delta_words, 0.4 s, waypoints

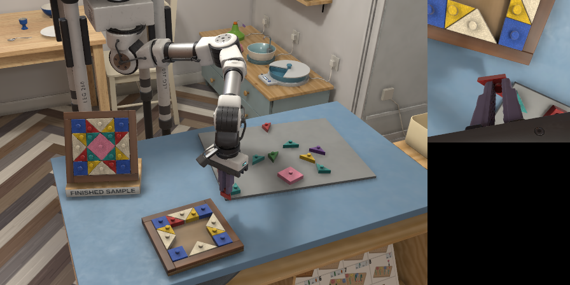R 44 847 1075, 1 100 1, -81 0 59, 11. Base. Camera 936, 1 54 84, 100 -1 0

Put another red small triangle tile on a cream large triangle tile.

R left 53 down 4 near 52 cw 23 close 11 B500500500
